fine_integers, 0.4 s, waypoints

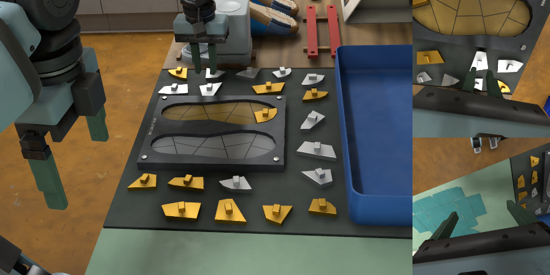R 424 -145 299, 0 0 -100, 0 100 0, 110. L 405 478 63, 1 -1 -100, -100 -1 -1, 23. Base. Camera 715 -589 695, -23 77 -60, 97 23 -9
42390,-14475,29883,-5,-31409,-12,11000,40451,47775,6313,-22308,22113,-132,2334,0,0,0

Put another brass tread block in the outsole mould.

42390,-14474,29895,-6,-31414,-2,11000,32031,53900,4105,-21884,22594,-68,2334,5,29,1
